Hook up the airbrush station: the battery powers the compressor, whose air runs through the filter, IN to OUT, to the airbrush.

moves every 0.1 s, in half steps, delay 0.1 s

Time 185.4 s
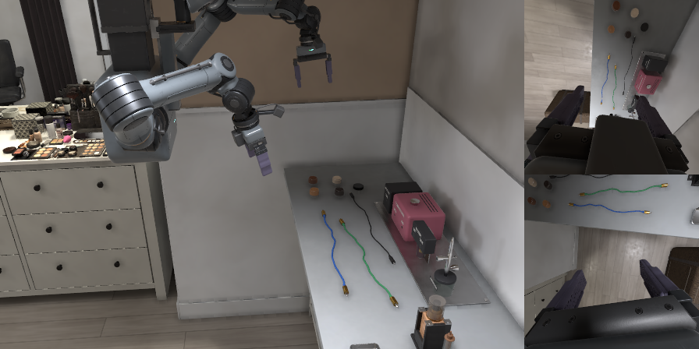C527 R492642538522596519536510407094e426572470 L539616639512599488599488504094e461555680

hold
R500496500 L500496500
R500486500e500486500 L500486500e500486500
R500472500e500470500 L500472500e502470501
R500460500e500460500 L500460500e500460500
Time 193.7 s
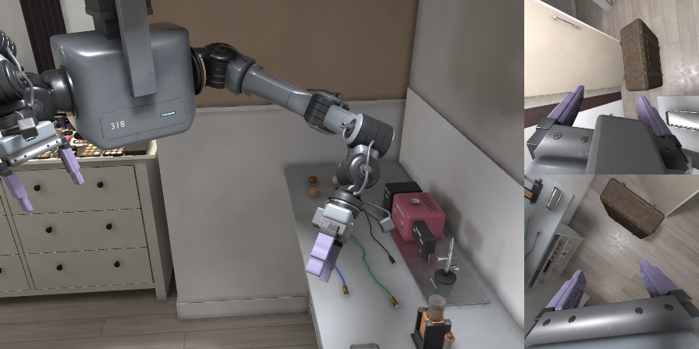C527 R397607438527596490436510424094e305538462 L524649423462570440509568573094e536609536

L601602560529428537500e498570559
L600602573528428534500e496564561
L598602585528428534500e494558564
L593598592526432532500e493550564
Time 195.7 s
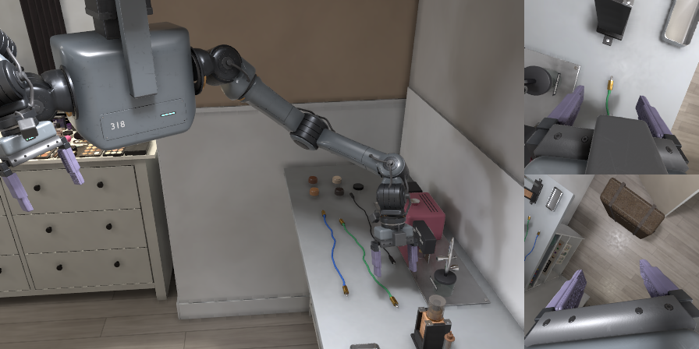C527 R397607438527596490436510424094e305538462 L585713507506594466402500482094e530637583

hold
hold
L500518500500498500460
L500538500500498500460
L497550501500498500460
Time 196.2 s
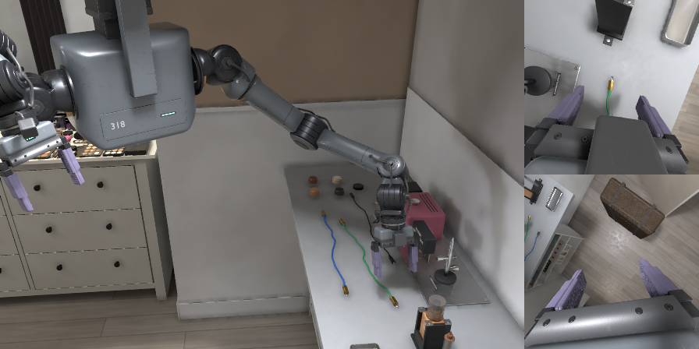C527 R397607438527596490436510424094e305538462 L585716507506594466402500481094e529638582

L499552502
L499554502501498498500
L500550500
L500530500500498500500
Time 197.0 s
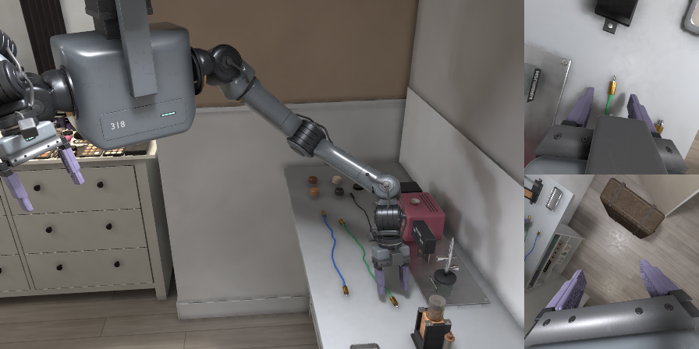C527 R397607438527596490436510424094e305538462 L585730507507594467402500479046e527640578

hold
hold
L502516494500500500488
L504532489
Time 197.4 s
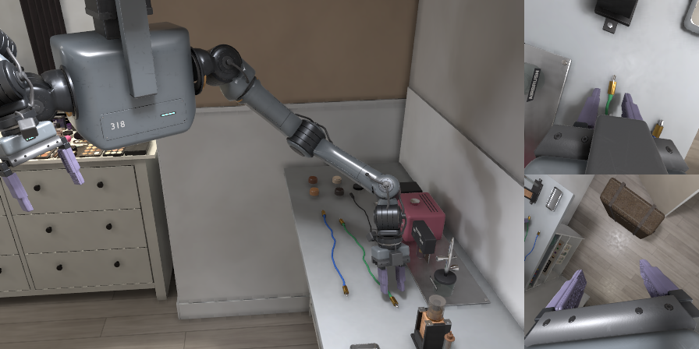C527 R397607438527596490436510424094e305538462 L585731507507594467402500479033e527640576

L501536485
L502532490
L501520496
L500500500
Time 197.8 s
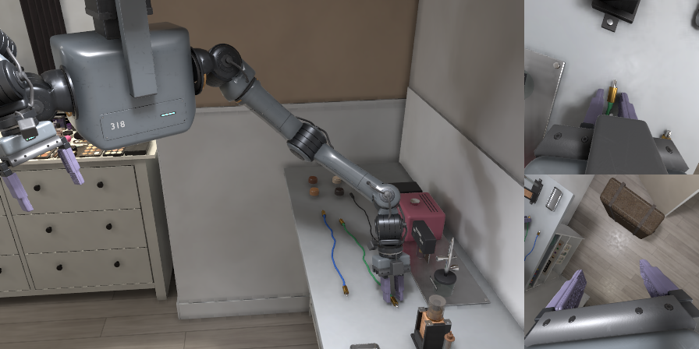C527 R397607438527596490436510424094e305538462 L585736505507594467402500479028e527640571

L498504499
hold
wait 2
L501504498
L501506498500500500472
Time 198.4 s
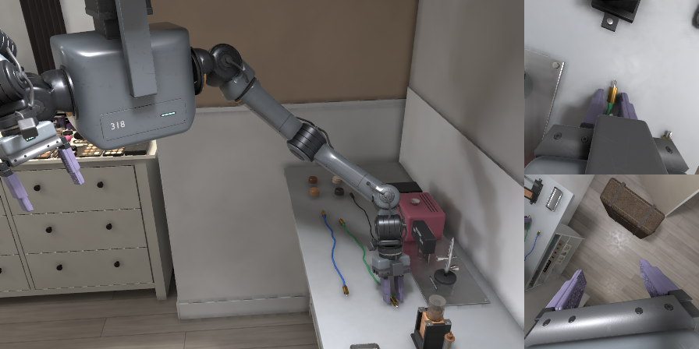C527 R397607438527596490436510424094e305538462 L585737505507594467402500479028e527640571

hold
L501506498
hold
hold
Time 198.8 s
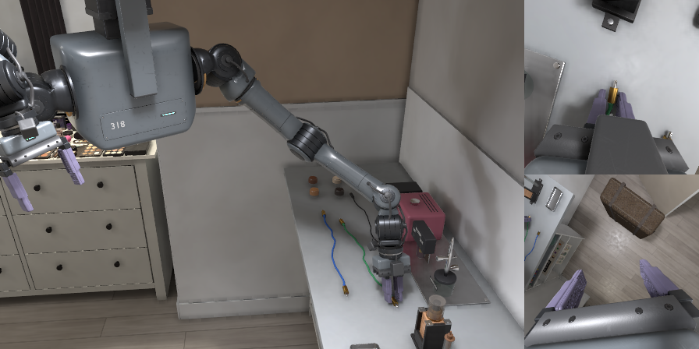C527 R398607438527596490436510424094e305538462 L586737505507594467402500479014e527640570

hold
hold
hold
L500486500500486500500
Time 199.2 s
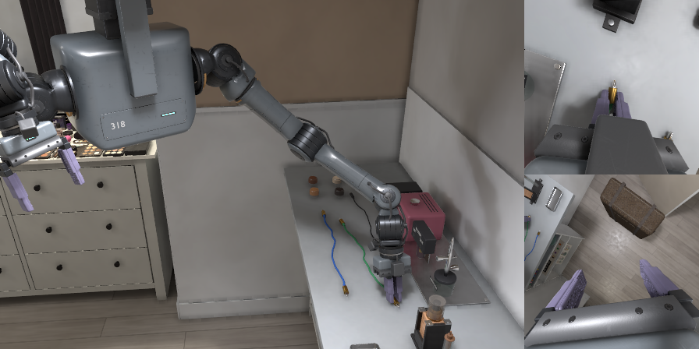C527 R397607438527596490436510424094e305538462 L586737505507594467402500479013e527640570

L504462501500472500500
L509442504500466500500
L514432503500466500500
L515432501500466500500
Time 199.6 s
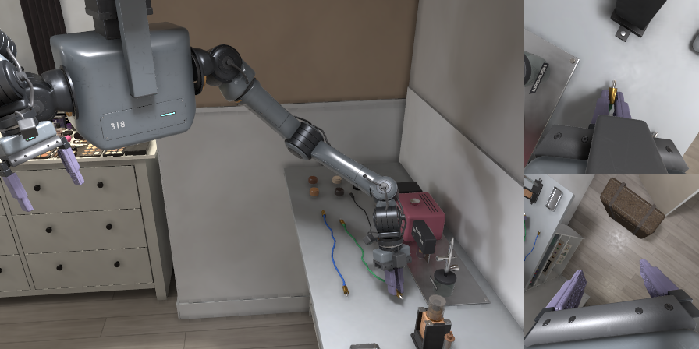C527 R397607438527596490436510424094e305538462 L587726506515594470410500456013e525642579

L516432502500466500500
L520434503500466500500
L525436503500468500500
L527442502499474502500
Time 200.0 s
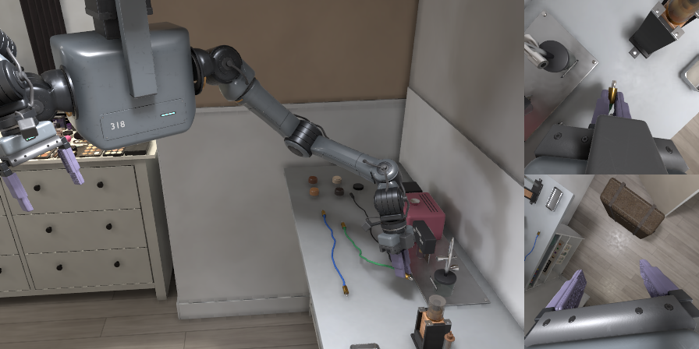C527 R397607438527596490436510424094e305538462 L591713506522594474422500437013e525642581

L527450502499482502500
L517472500500490500500
L504492500
hold
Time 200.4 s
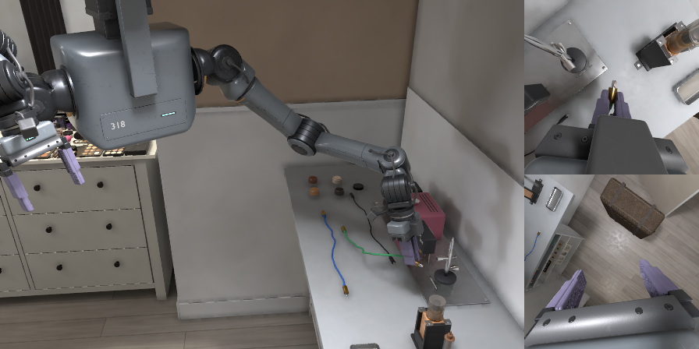C527 R397607438527596490436510424094e305538462 L595704507524594476430500428013e527640579

hold
L506504507500486500500
L510506513500472500500
L510508513500468500500
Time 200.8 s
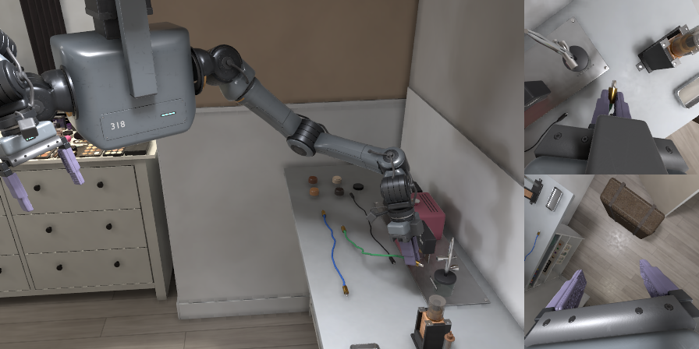C527 R397607438527596490436510424094e305538462 L596705508526594478436500423013e527640579

L511508511501468498500
L513508511501466498500
L515506512500466500500
L515506510500466500500
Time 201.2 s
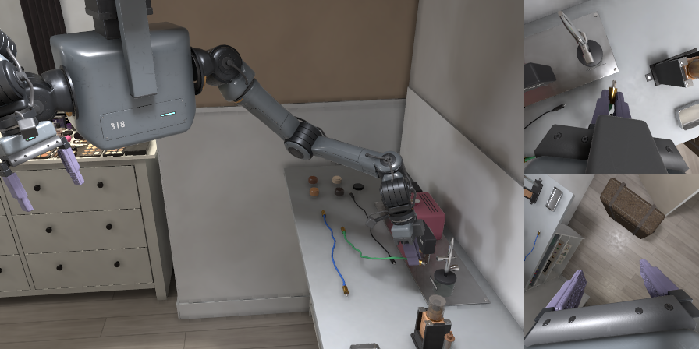C527 R397607438527596490436510424094e305538462 L599706510531594485457500410013e525642579

L513506509500468500500
L514504508500468500500
L516502508500466500500
L517502506500466500500
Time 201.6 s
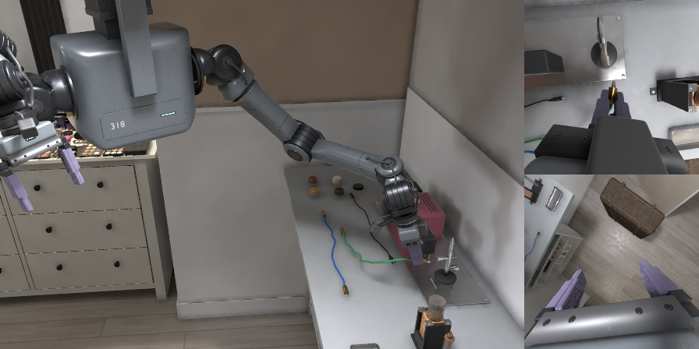C527 R397607438527596490436510424094e305538462 L602708512534594494482500402013e524643576

L515502506501468498500
L516500504501474498500
L515500501500482500500
L510500502
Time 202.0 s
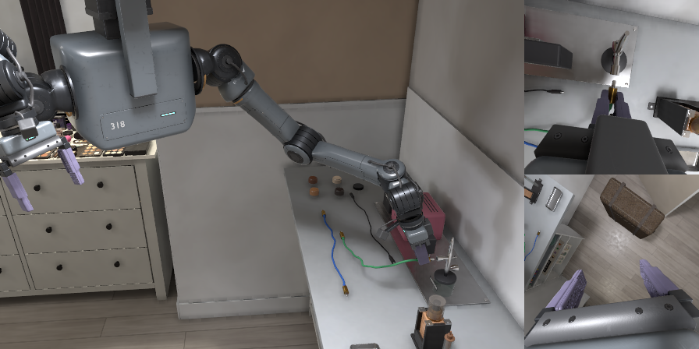C527 R397607438527596490436510424094e305538462 L606708513535594501504500400013e524643572

L502498501500498500500
L499500502
hold
hold
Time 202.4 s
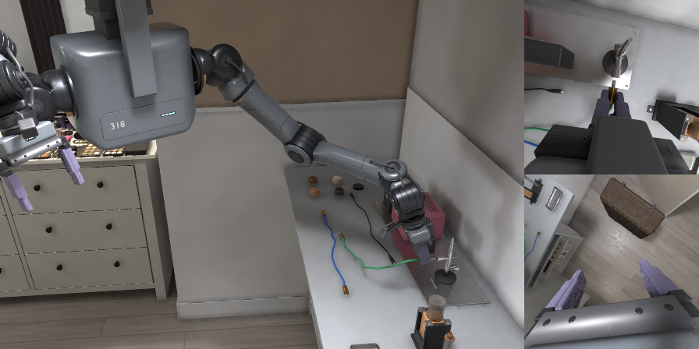C527 R397607438527596490436510424094e305538462 L606708514534594502506500400013e525642570

L505500498
L511500498500498500500
L517498500
L519496501
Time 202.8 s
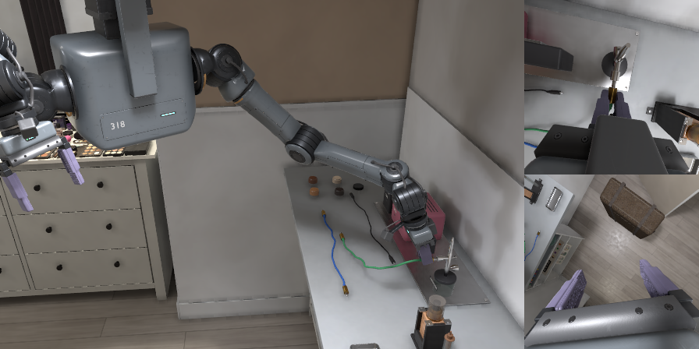C527 R397607438527596490436510424094e305538462 L608708514534594503507500400013e526641569

L522494500501500498500
L530492501500500496500
L530488501498500493500
L534486500499500491500
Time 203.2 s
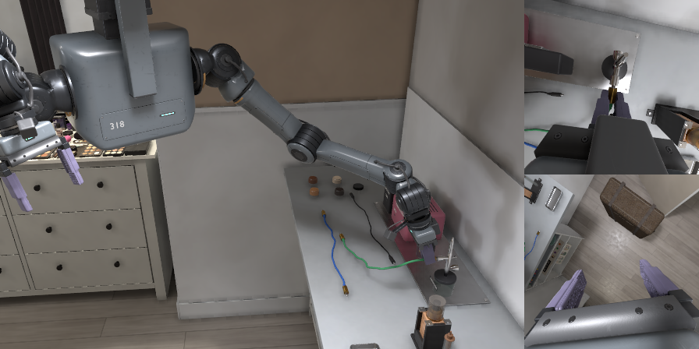C527 R397607438527596490436510424094e305538462 L610708514534594503507501400013e527640568

L542484501499500491500
L546482503497500490500
hold
L536480501
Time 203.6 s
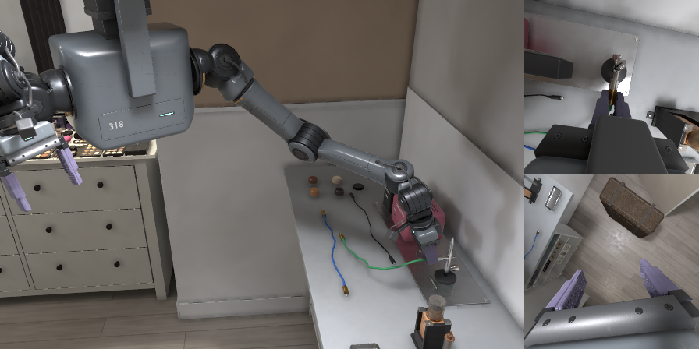C527 R396607438526596490436510424094e305538462 L611708514534594503506501400013e528638567

hold
hold
L520490499498498495500
L504498500498498499510
L503500499498500499507
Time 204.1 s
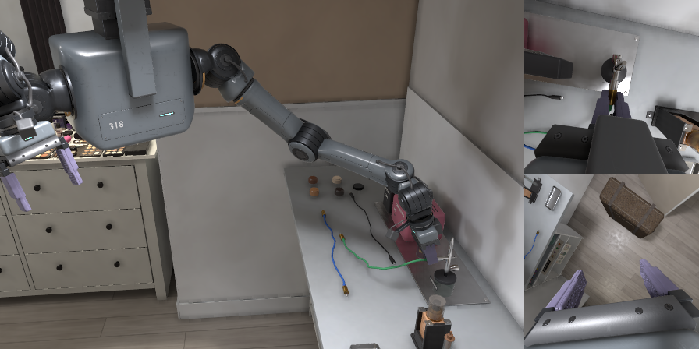C527 R397607438527596490436510424094e305538462 L611708514533594503506501400013e528639567

L502502501499500497500
hold
hold
hold
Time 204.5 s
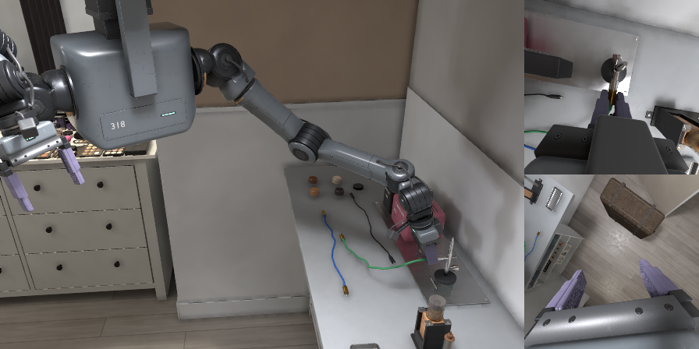C527 R397607438527596490436510424094e305538462 L611708514533594502507500400020e528639567

L496500500
L473500498
L455502495
L465504497
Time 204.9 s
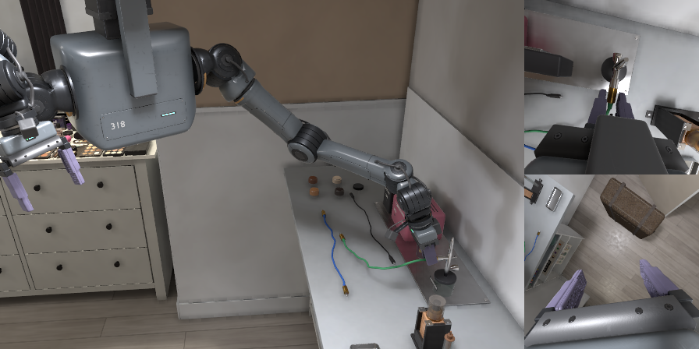C527 R397607438527596490436510424094e305538462 L608708513534594502506500400020e525643570

hold
hold
L500498500500500500480
hold
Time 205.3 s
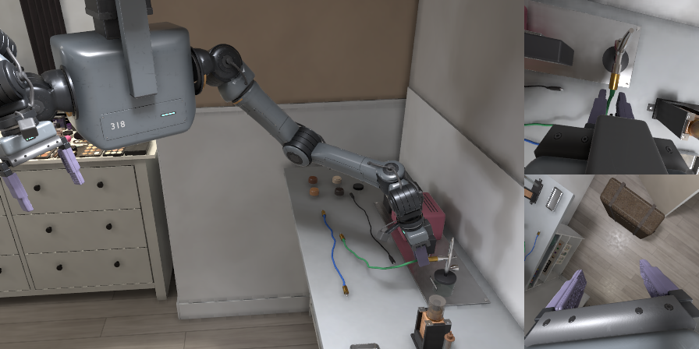C527 R397607438527596490436510424094e305538462 L605708513534594502507500400020e524643570

L500500500
hold
hold
hold
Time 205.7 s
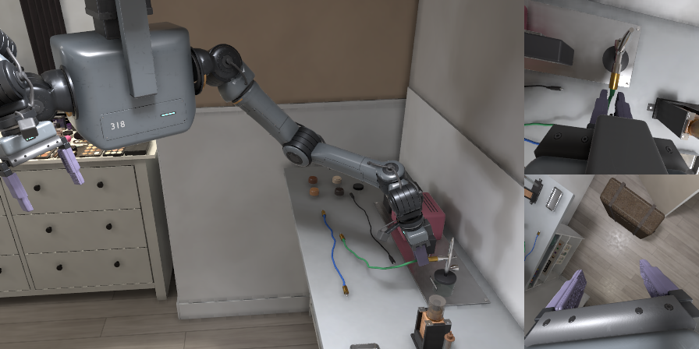C527 R397607438527596490436510424094e305538462 L605708513534594502506500400008e524643570

hold
hold
hold
L508496501501500498500
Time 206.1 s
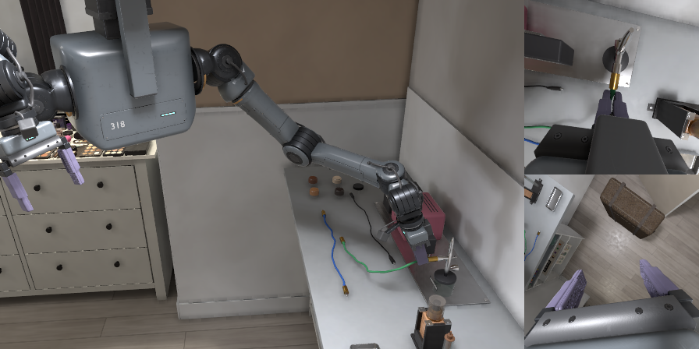C527 R397607438527596490436510424094e305538462 L605708513534594502506500400007e524643570

L517490500500500496500
L525486501500500494500
L536482501499498491500
L544478502500498489500
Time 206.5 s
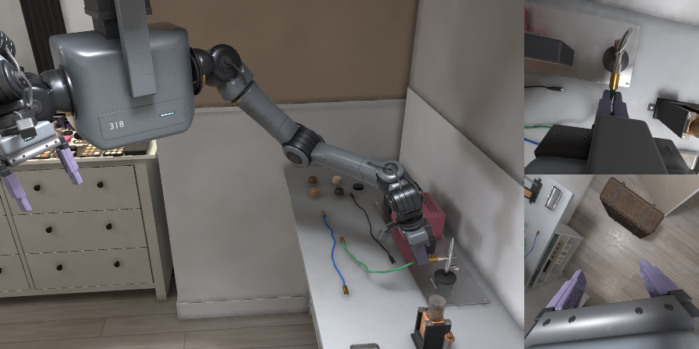C527 R396607438526596490436510424094e305538462 L605708513534594503506501400007e524643570

L552476503499498487500
L552476503
hold
hold
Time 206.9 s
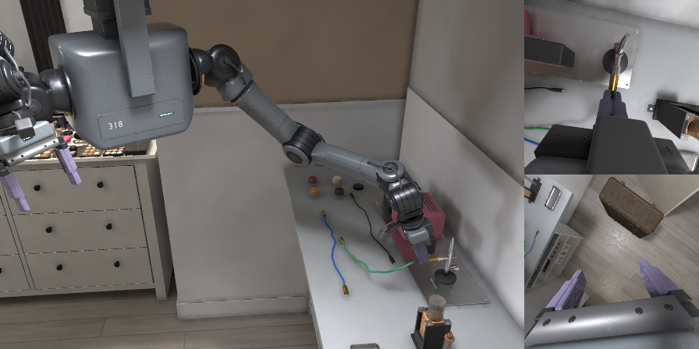C527 R396607438526596490436509424094e305538462 L605707513535594504506502400005e525642570

L523492500498498495500
L503500499497498501500e497504503
L498506499e499502504
L500506500498500499500
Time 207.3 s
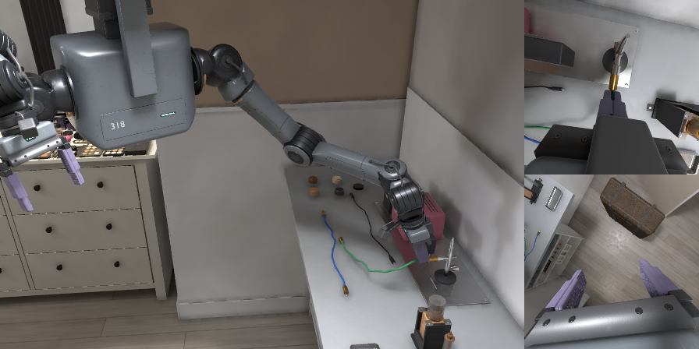C527 R398607438527596490436510424094e306538462 L605707513534594503506501400005e525643570

hold
hold
L502504501500498500515
hold
L503504499
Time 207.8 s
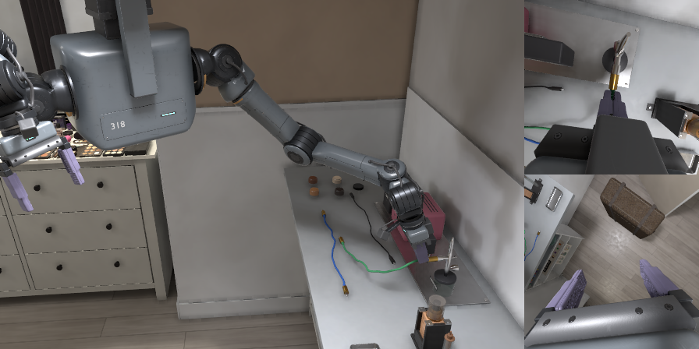C527 R397607438527596490436510424094e305538462 L605707513534594502506500400005e524643570

hold
hold
hold
hold
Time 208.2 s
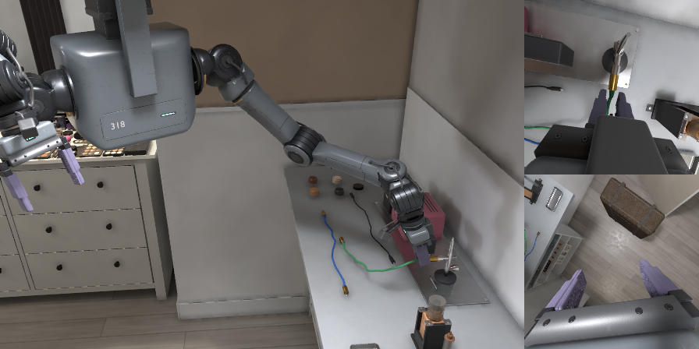C527 R397607438527596490436510424094e305538462 L605707513534594502507500400020e524643570

hold
L489482502500488500520
L479464511500474500500
L472462539500470500500
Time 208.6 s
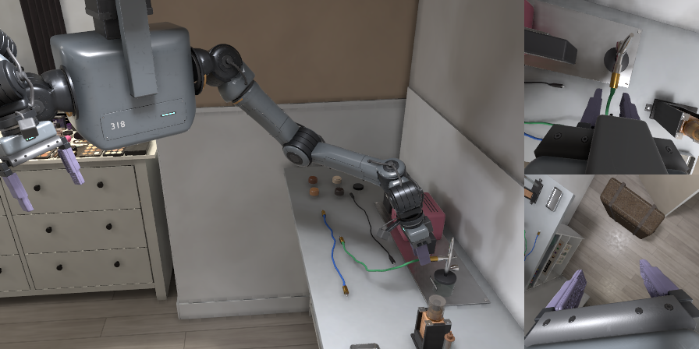C527 R397607438527596490436510424094e305538462 L604705513534594505513500401039e524644570

L471468568500470500500
L477482594502470501500
L481494604502468501500
L485500610500468500500
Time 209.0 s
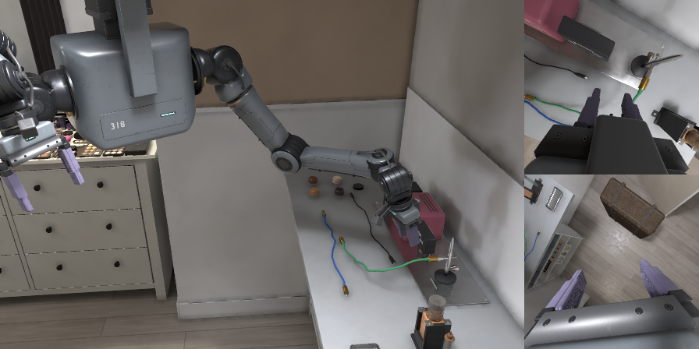C527 R397607438527596490436510424094e305538462 L598699533532594513539500408040e512653576

L487504611500470500500
L488506609502470501500
L488506609502470501500
L486508608500470500500e475508531
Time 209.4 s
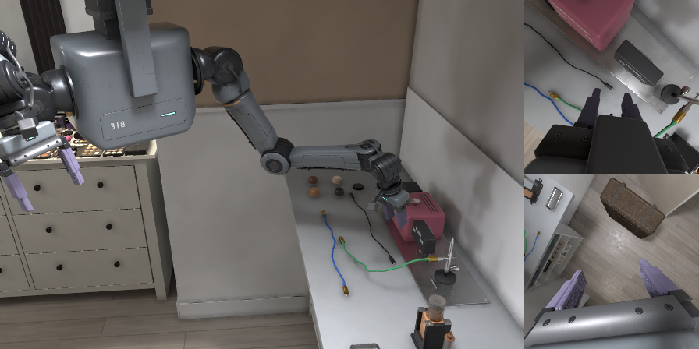C527 R397607438527596490436510424094e305538462 L595700557527594520559500419040e504657583

L488506609500470500500
L490504610502468501500
L486506608502468501500
L486508608500470500500
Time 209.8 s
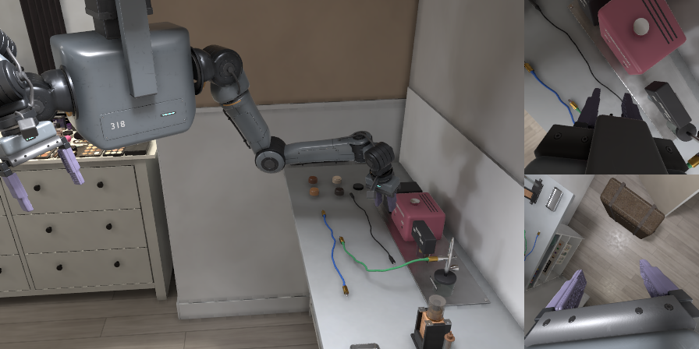C527 R397607438527596490436510424094e305538462 L592701581522594526577500436040e499658590

L486506608500470500500
L487504606502470501500
L487506606503470499500
L489510607501470498500
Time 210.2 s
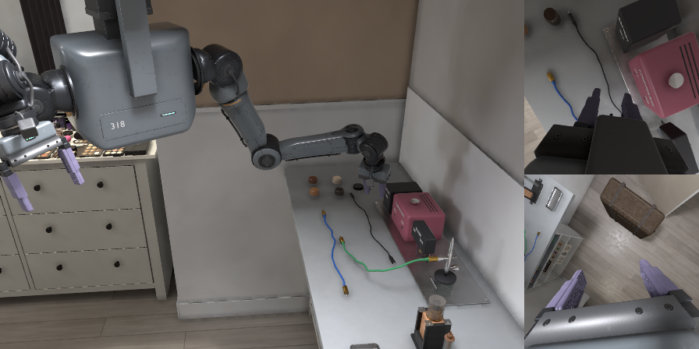C527 R397607438527596490436510424094e305538462 L589703605515594531589500455040e495658597

L487516606500470500500
L486524602500470500500
L485532599500470500500e504480546
L485542595502470501500
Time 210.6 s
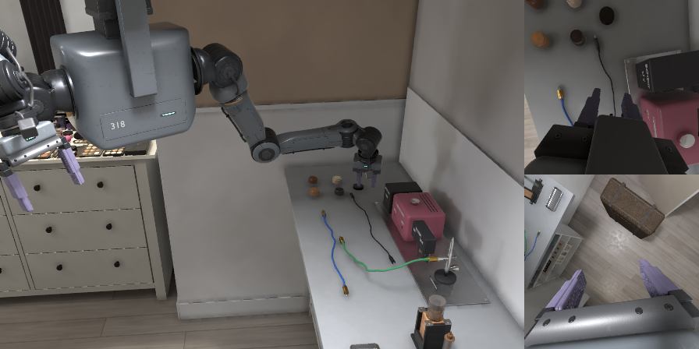C527 R397607438527596490436510424094e305538462 L585708628507594533597500477040e495655606

L487550589503470499500
L486560580501470498500
L486564570500470500500
L489556556500470500500
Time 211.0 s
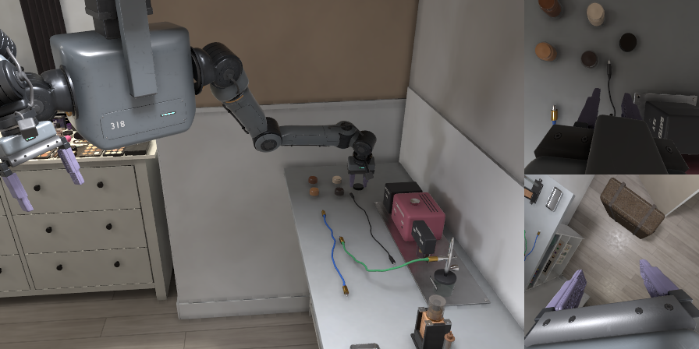C527 R397607438527596490436510424094e305538462 L582721647499594534600501501040e498650614

L493546540501472498500
L495526519501484498500
L498508506
L500500500500500500500
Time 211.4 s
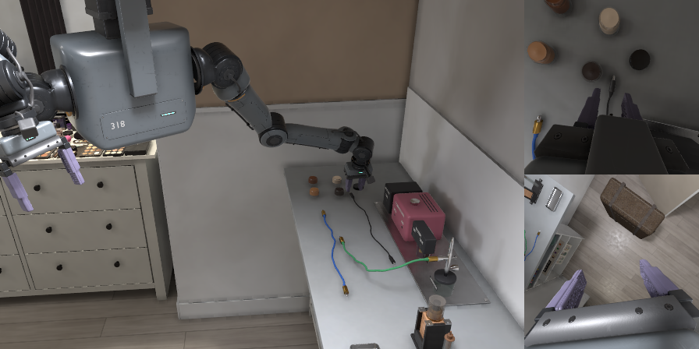C527 R397607438527596490436510424094e305538462 L581727652495594534599500514040e501647615

hold
L501502498500500500486
L501514503
L502524507
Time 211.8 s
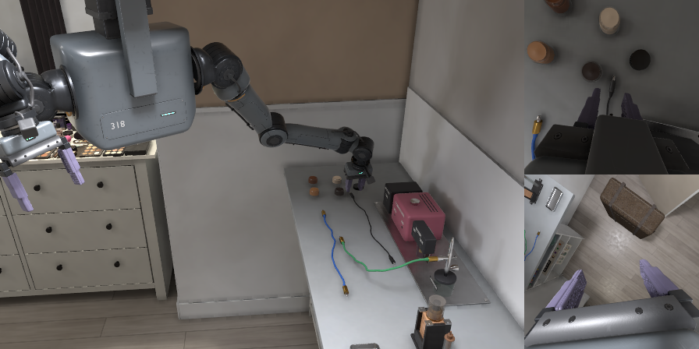C527 R397607438527596490436510424094e305538462 L581728653495594534599500514040e502647615

L503530510
L503532508
L503532508
L503526510
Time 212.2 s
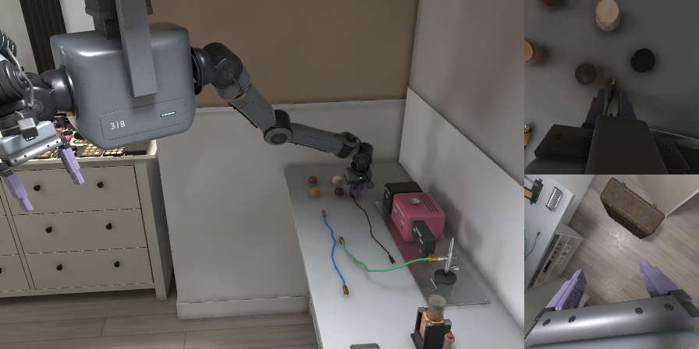C527 R397607438527596490436510424094e305538462 L582735655495594534599500514026e507644614

L502516507
hold
hold
L498500499500500500474
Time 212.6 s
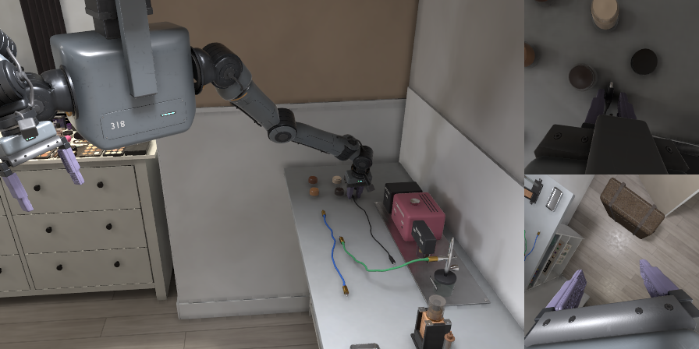C527 R397607438527596490436510424094e305538462 L582737655495594534599500514026e509643613

hold
hold
hold
hold
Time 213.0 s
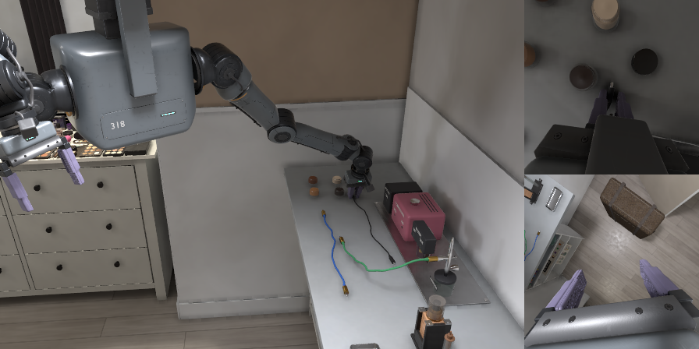C527 R397607438527596490436510424094e305538462 L582737655495594534599500514011e509643614

hold
hold
hold
L503494497500516500500
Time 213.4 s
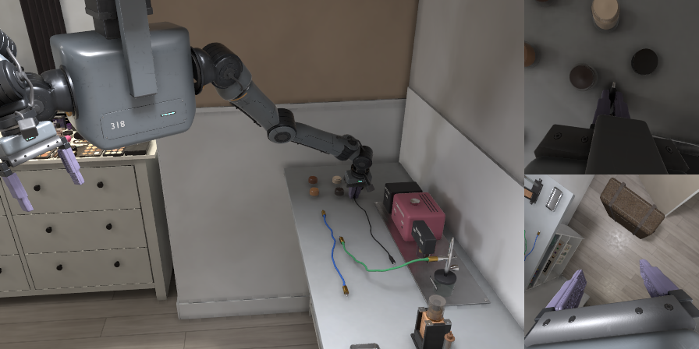C527 R397607438527596490436510424094e305538462 L582737655495594534599500514010e509643614

L506488496500532500500
L506486496499536502500e472502522
L507484494499538502500e477498526
L507484494500538500500
